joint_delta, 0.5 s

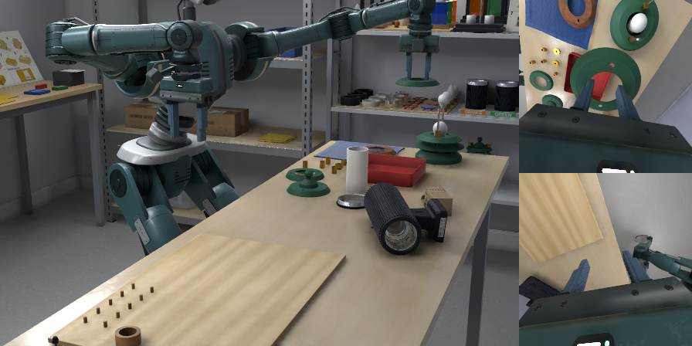R joints 131 67 -124 94 -75 94 104, 444 -408 989, 0 0 -100, -99 -17 0, 61. L joints 112 53 -100 62 98 -104 -58, 529 438 1028, 0 0 -100, 92 39 0, 40. Torso joints 315. Base. Camera 1535 -1431 1311, -63 73 -27, 76 65 -1

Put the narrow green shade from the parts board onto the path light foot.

R500499500500500500500500 L500500500499500500499504 B487570484
